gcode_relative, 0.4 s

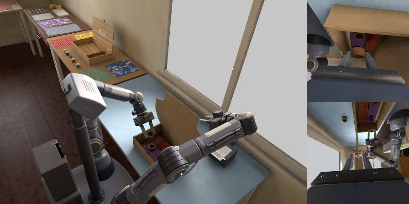R 485 -183 366, 1 82 -58, -100 1 0, 26. L 361 73 119, -1 -67 -75, 100 -1 0, 43. Base. Camera -166 -624 1070, 48 61 -63, 80 -59 3

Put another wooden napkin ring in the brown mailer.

T1 G91 G1 X0.2 Y-0.3 Z-0.1
T2 G91 G1 X-0.5 Y-65.0 Z-47.3 A0.0 B0.0 C0.0 S38.3
